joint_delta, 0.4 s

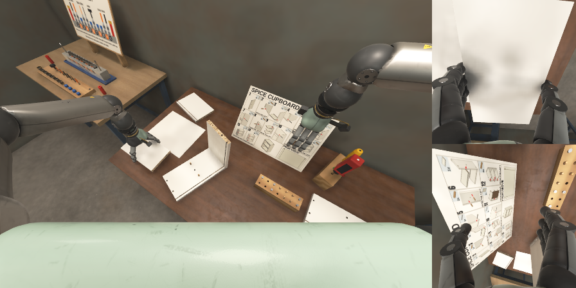R joints 122 59 -128 122 -70 -6 -2, 498 -332 286, 23 -8 -97, -85 47 -24, 123, tips 0 -71 145, 23 70 147, 0 71 147, -23 70 147. L joints 81 48 -114 79 -57 -1 88, 547 370 63, 2 -1 -100, -83 56 -3, 126, tips 0 77 144, 23 -71 147, 0 -70 146, -23 -70 146. Torso joints 841. Base. Head 0 57. Camera 126 0 773, 54 0 -84, 0 -100 0

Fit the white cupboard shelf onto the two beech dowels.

R493397558553481558755472t500513500i500482500m500482500r500483500 L506572548694539475660489t500445506i500524504m500529505r500529504 T499 B500500500
